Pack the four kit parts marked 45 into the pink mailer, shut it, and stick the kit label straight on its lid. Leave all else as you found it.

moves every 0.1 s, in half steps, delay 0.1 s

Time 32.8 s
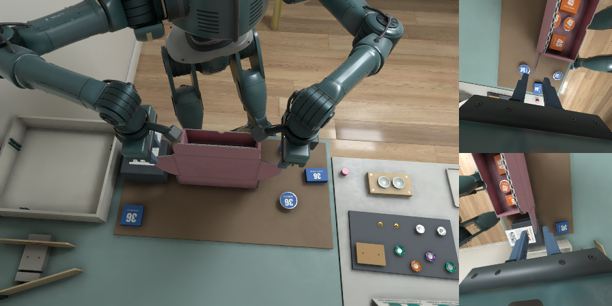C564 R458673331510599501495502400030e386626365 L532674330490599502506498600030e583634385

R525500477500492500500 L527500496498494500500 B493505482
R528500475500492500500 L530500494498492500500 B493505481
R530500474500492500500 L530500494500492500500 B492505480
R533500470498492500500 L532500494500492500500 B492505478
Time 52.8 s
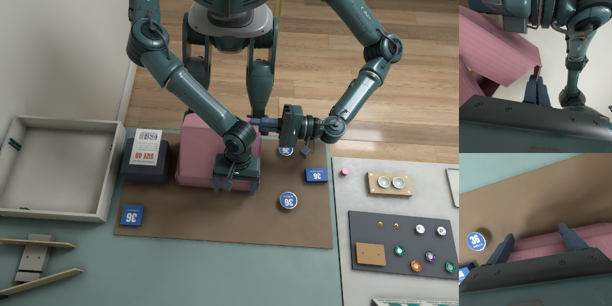C564 R506715322498596472400500509089e454641386 L516689362400500509504410543002e613680418

R500502500 L499514496467500503500
R500502500498500502500 L499514496465500503500
R500504500498500502500 L499516496465500503500
L499514496467500503500
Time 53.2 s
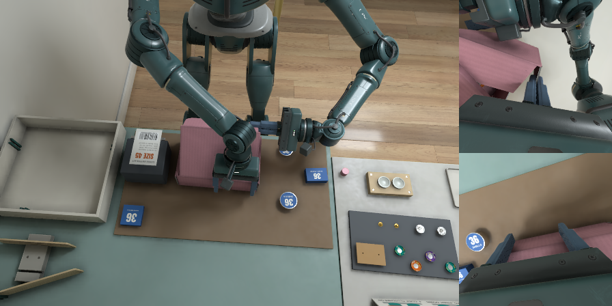C564 R506715323497596471400500509089e453641386 L516692362400500508505424564002e612682418

R500502500498500500500 L499510496473500502500
L499508496479500502512
R500500500498500500500
L498502498496500501500
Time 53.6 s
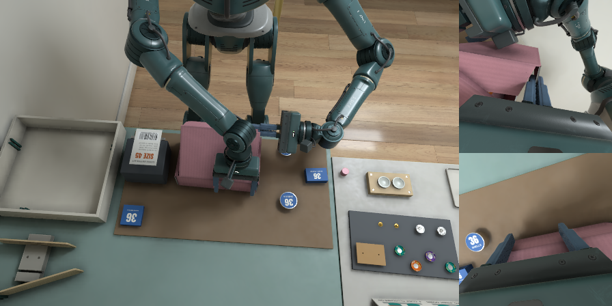C564 R506715322497595470400500509089e453641386 L516693361400500509507437577008e610685419

hold
L501504496500500500529
L501496504
L503490513
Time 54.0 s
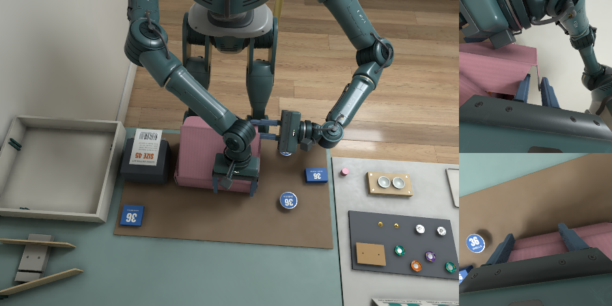C564 R506715322497595469400500510089e453641386 L516693362400499509508438578026e610685419

L506486520
L510484522498500500500
L522482521
L536482516500500500460
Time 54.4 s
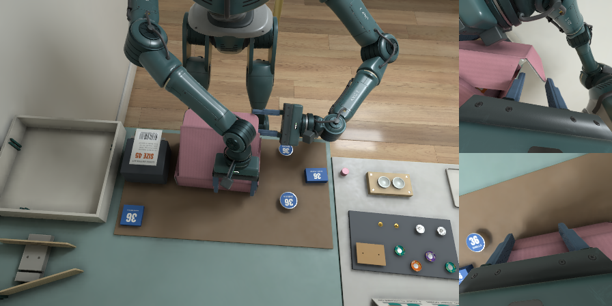C564 R506715322497595469400500509089e453641386 L518690366400500509507439579042e613683422

L541482511501498496460
L536480505500494492462
L522472501499488485500
L507464497498484479500
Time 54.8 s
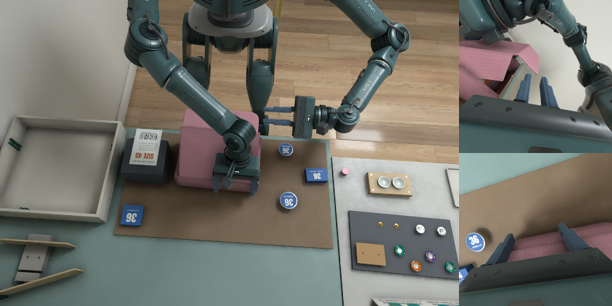C564 R506715323497595470400500509089e453641386 L526686368400505505501438579015e619678427

L495460497497482475500
L488462498498478471500
L480474498500478471500
L472488496500478471500
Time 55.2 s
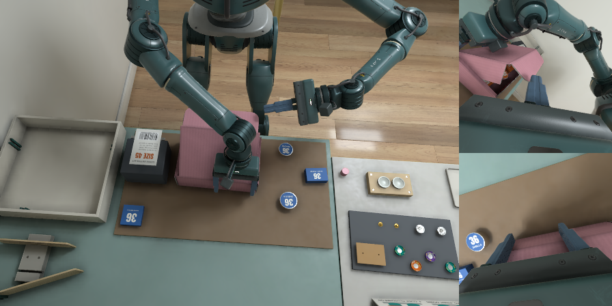C564 R506715323498595470400500509089e453641386 L524678368403525491478442578000e626666428

L462502496498478471500
L457510499498478471500
L453514498498478471500
L454514496498478473500
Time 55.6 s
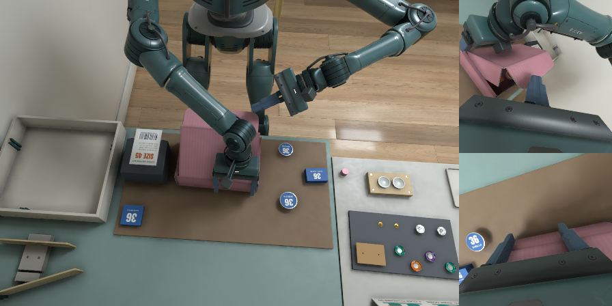C564 R506715323497595470400500509089e453641386 L515679367413544476454450573000e626659422

L462512496499480477500e466494446
L472508496500484482500
L486504497500490490500
L496502499
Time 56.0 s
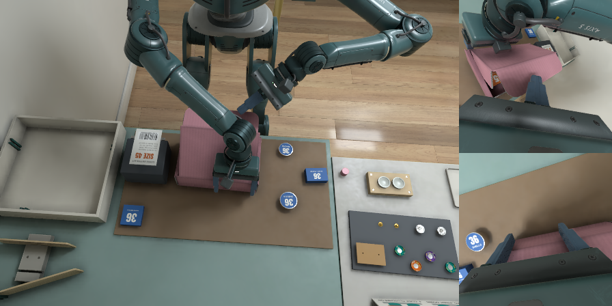C564 R506715323497595470400500509089e453641386 L508681367425557466438459567000e619657411

hold
hold
L503506496500502500500
L504512493
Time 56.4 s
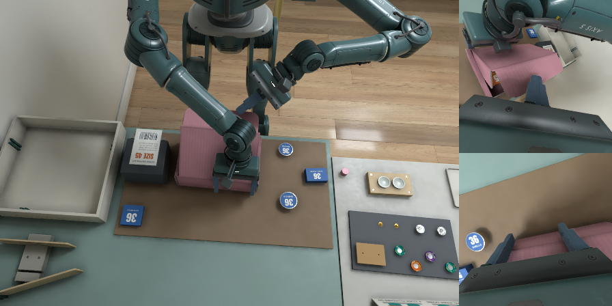C564 R506715323497595470400500509089e453641386 L508682367426557466438459567000e618658410

L504520493500502500500
L500526492
L500530492
L500532490
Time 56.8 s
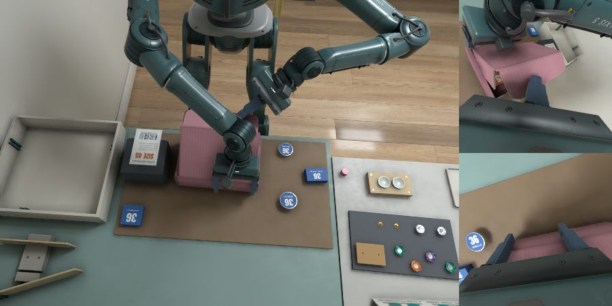C564 R506715323497595470400500509089e453641386 L508686366425557467439459568000e618659411

L502532490
L502532490
L504532491
L504534493
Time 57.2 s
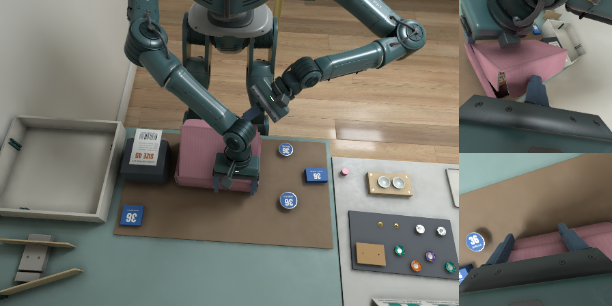C564 R506715323497595469400500509089e453641386 L508692364425557467439459568000e618662411

L504536493
L504538493
L504538493
L505536497
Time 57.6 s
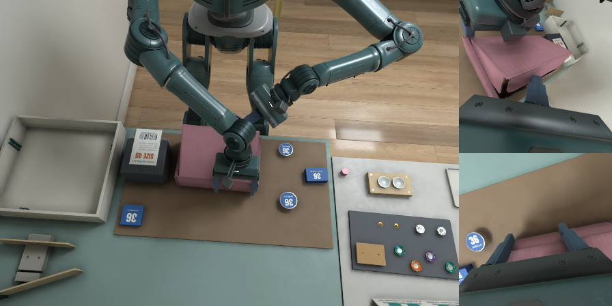C564 R506715323497595469400500509089e453641386 L508699364424556467439459568000e617665412

L504534499
L506534501
L506528501
L504522499
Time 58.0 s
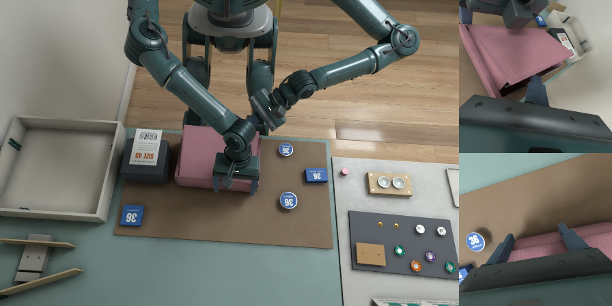C564 R506715323497595469400500509089e453641386 L508705365424557467439459568000e617667414

L505512497
Le500494498
hold
L504502493
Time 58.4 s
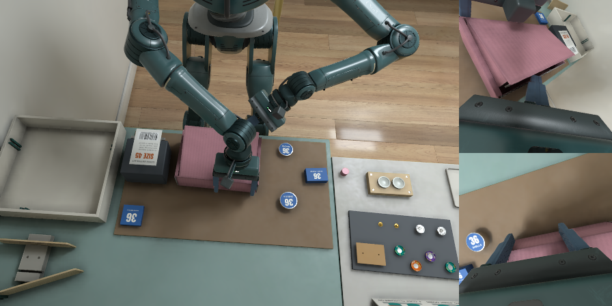C564 R506715323497595469400500509089e453641386 L508707366425557467439459568000e617668414

hold
L505502505
L506500522500498500522
R501488504 L505506534503500507500
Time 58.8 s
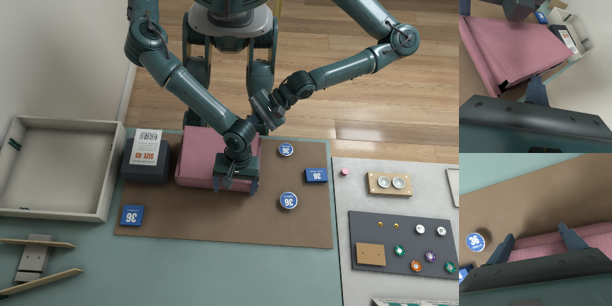C564 R506715323497595469400500509089e453641386 L509707367425557467439459568000e618668414

R501464506500500500460 L500512537509504516500
R498444510500500500460 L495518536513504525500
R497438516500500500460e481448502 L489520532514502532500
R491448523498500502460 L488520526514498530500
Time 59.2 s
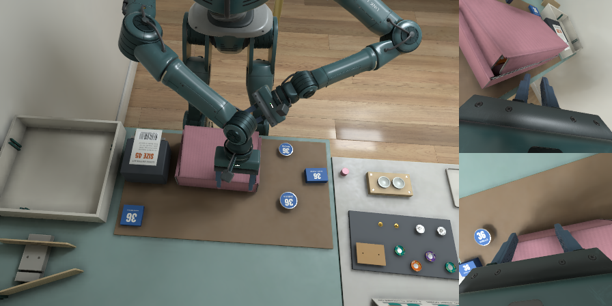C564 R506707325498595470400500509071e451636386 L508710375417548472447446565022e620668419

R486466530498500502460 L490512516512496523500
R485478534498500500460 L489508514510496520500e496484481
R484478536498502500460 L487506512510496520500e492466461
R474470554496502501461 L485506511514492523500e488482469
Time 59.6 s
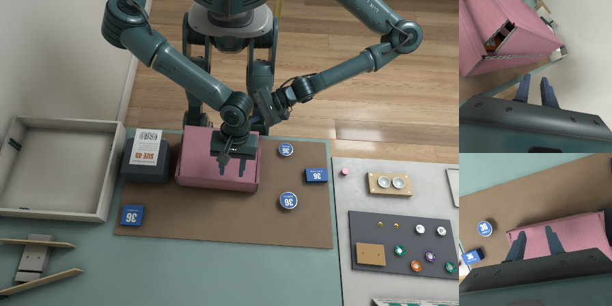C564 R503700331497595468400500509035e445627387 L506712378410535472456432559022e621668419

R467464571494502501500 L479504512515488528500
R468472573494502501500 L470498514516484530500
R478490565496502501500 L465494509517480528500
R488512559 L463492502519476526500
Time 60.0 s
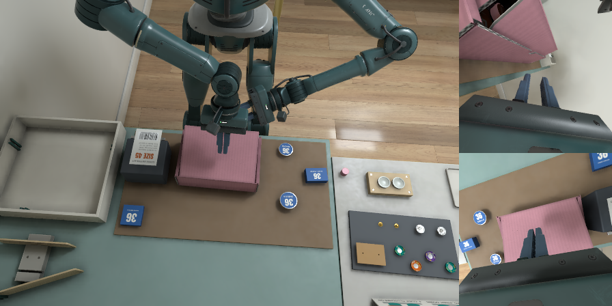C564 R497694345496593463401500511000e434617390 L501713380408520466465418546022e618669415

R495530552 L459486500517474524500
R500544539500500500500 L455482499518472520500
R502550527 L451482498519472518500
R503548517 L446482495519470516500
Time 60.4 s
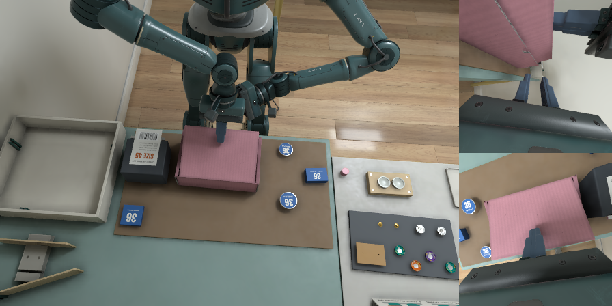C564 R496701355496593462401500511000e432616390 L492710380414511450472408528022e611680416

R502540511 L440482492518468514500
R501532506 L433480490518468514500e410552473
R500524502 L429482487520468512500e397552476
R500514500 L419484487520468512500e382552486
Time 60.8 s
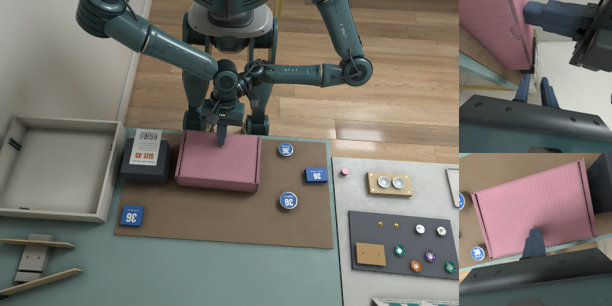C564 R496708357496593463401500511000e434621389 L479706378427510433478403509022e596691411

R500506500 L411490487520470512500e370552497
L403498486519472516500e363546510
L403506486519474518500e366538523
L419508489514478519500e390524528
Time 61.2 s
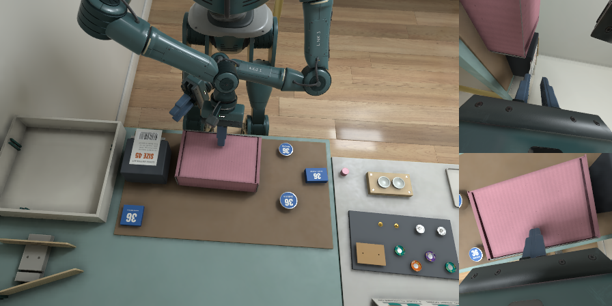C564 R496709357496593463401500511000e434622388 L459706375442515420488401490022e568702410

L440508496511484517500
L470506498506492511500
L490502500
L500500500500500500500
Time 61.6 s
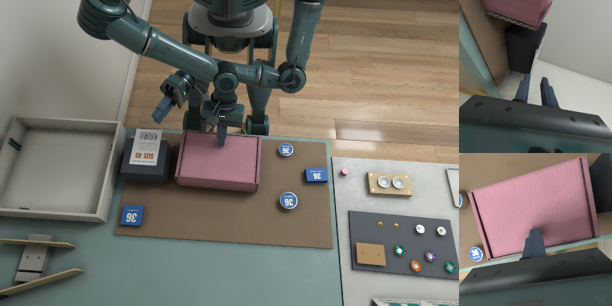C564 R496709357496593463401500511000e434622388 L448707374449515416499401483022e550705415

hold
hold
R500504500
R500508500
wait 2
R500502500 L497508487
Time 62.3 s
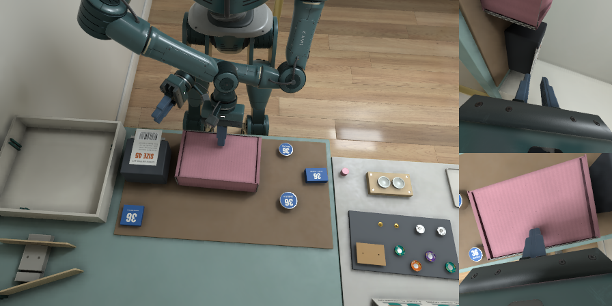C564 R496710357496593463401500511000e434622388 L448707374449515416499401483022e550705415

R500494500 L491516476
R500488500 L486514470
R500482498 L484510470
R500482500 L485508474
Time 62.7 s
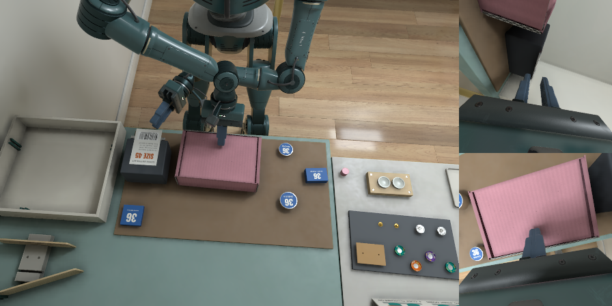C564 R496708357496593463401500511000e434621388 L447710370449515416499401483022e549705414

R500486500 L486506479
L492502488
hold
hold
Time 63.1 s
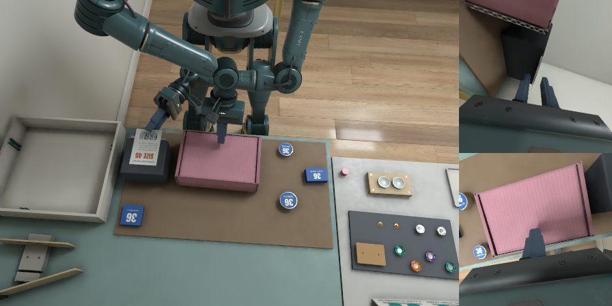C564 R496706357496593463401500511000e433620389 L444711365449515415499401483022e546704413

L500500500500500500478
hold
hold
hold
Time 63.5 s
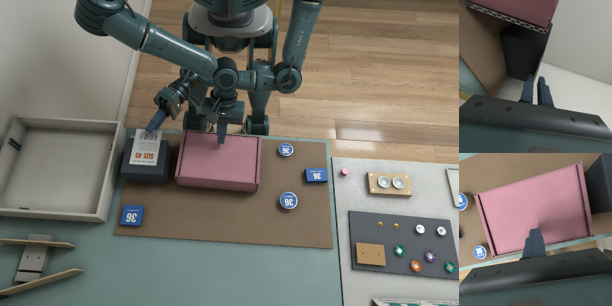C564 R496706357496593463401500511000e433620389 L444711365449515416499401483005e546704413

hold
hold
R498498498 L500500500
R497492483e502492502 L502482500
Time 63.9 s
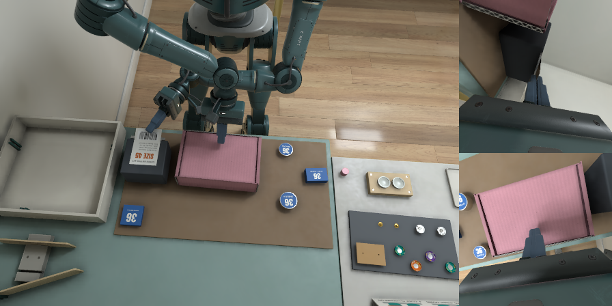C564 R496706357496593463401500511000e433620389 L444710365449514415499401484000e546703413

R497482465 L502456500
R495472446 L502438502
R494466433 L502430500e494482478
R491466427500498500500 L511436498e503482476
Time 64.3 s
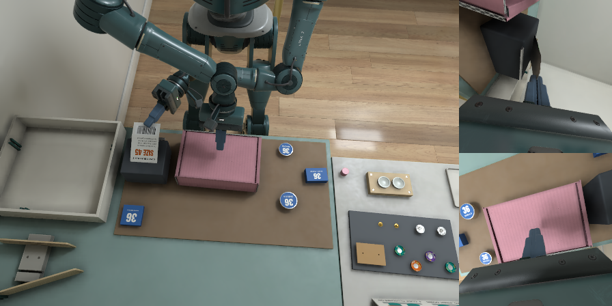C564 R496701348496593463401500511000e433619389 L444701366448515416499401483000e546702411

R492468429 L525448497
R495474444 L548468494
R498482463 L570484488500500500500
R500490482 L589496486
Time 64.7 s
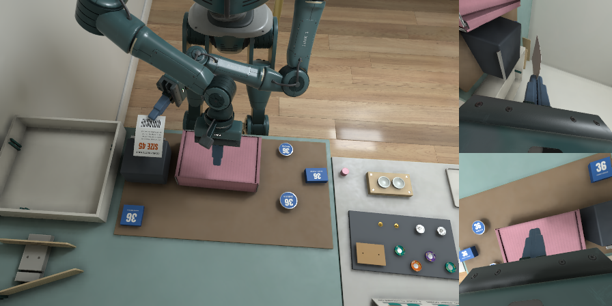C564 R494695334496593463400500510000e434619389 L452691365448515416499401483000e550700407

L601500484500502500500
R500500500 L608502484e616486502
L608502484500502500500e617476506
L606502483e615472516
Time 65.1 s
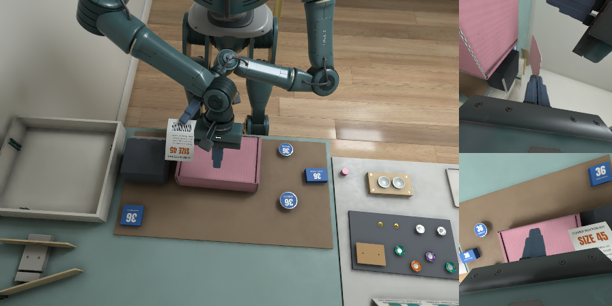C564 R494694333496593463400500510000e434620389 L474691362447515416498402483000e572699407

L599502484500502500500e607468525
L584510489e590472529
R500500500 L561522492e563482530
L536540495
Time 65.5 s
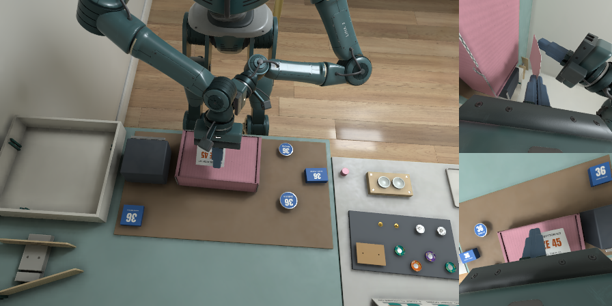C564 R494694333496593463400500510000e434620389 L493692359446515417498401483000e595692411

L517552495500500500500
L507554497
L502546498
L500538500
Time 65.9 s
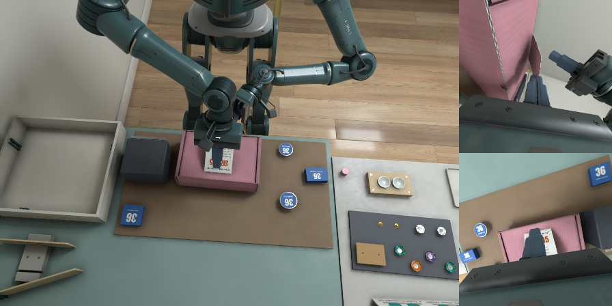C564 R494694333496593463400500510000e434620389 L497702358446515417498401483000e600693417

L498532502
L500520500
L500506500
hold
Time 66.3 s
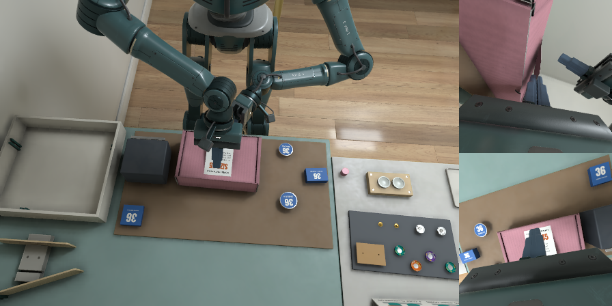C564 R494694333496593463401500510000e434620389 L497708358446515417498401483000e599696420

hold
L500500500
hold
R500500498
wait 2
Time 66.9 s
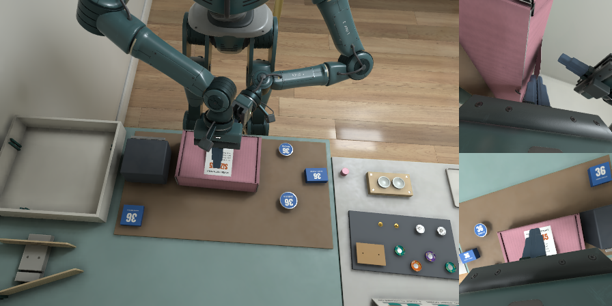C564 R494694333496593463400500510000e434620389 L497707358446515417498401483000e599696420

hold
R502524498
R502550498
R502564498
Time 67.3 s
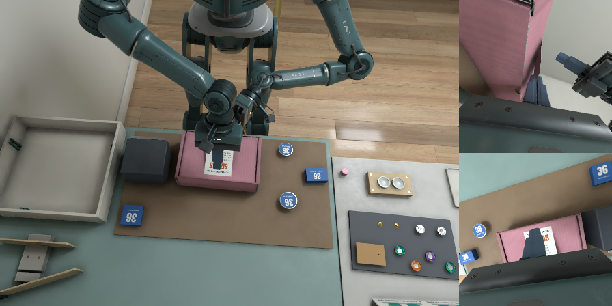C564 R494697333496593463401500510000e434621388 L497707358446515417498401483000e599696420

R501562496
R500548498
R500530498
R500514500500498500500 L500498500
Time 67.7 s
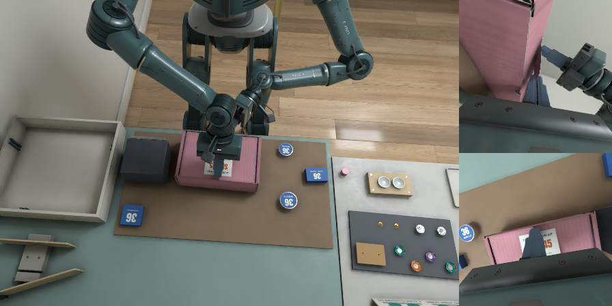C564 R495708332496593463401500510000e437628387 L497708358446515417498401483000e599696420

L500496502500500500513
L500494502
L500492502
hold
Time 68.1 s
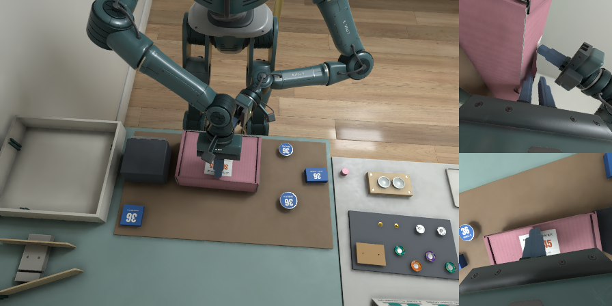C564 R495708332497593462400500509000e436628387 L497707358446515417498401483013e599696420

L501500504
L502502521
L504500538
L506500548e512504521
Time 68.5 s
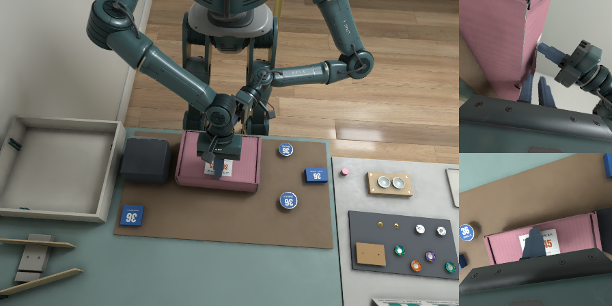C564 R495708332497593462400500509000e436628387 L497706362446515417498401483013e599696421

L503504552e510506520
L502514539502500500500
L499526524506500499500
L496542511510500500500
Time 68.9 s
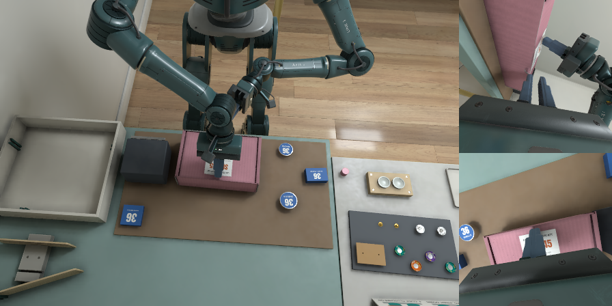C564 R495708332497593462400500509000e436628387 L498708371446516417498402482013e601697425

L493554503513500499500
L493550496511502498500
L494536491508502500500
L495520483
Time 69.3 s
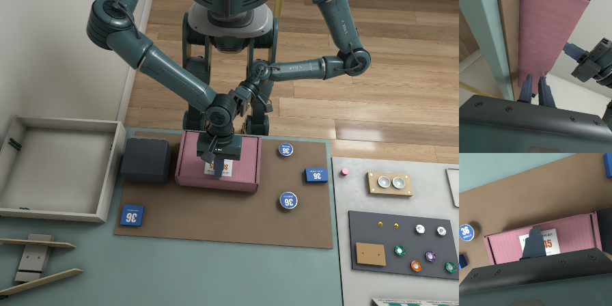C564 R495708332497593462400500509000e436628387 L497718372446523419497403474013e600699427

R500512502 L497508477
R500512518 L499502484
R502512537
R505512554e497482504 L501500496
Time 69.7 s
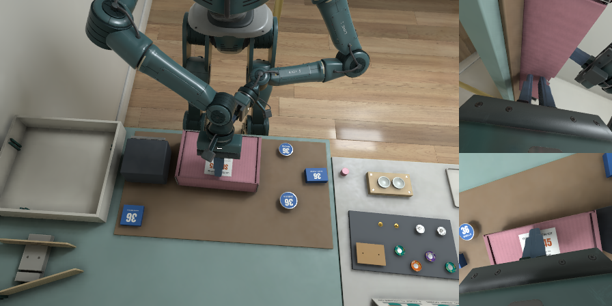C564 R495708334497592461400500509000e436628387 L496719369445524420498404473013e599699426

R505512562e497482504
R506512567504500501500
R504512566
R505512562
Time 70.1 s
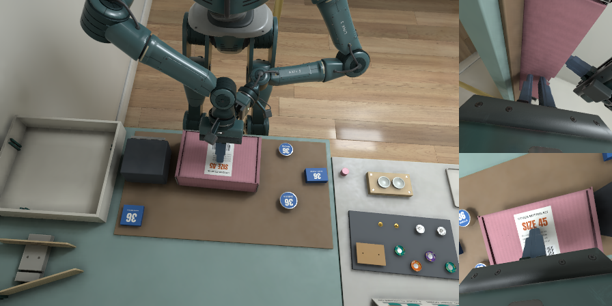C564 R496709345497592460400500510000e435624388 L496719369446524420497404473013e599699426

R505512562
R504512558
R504510550
R503510535
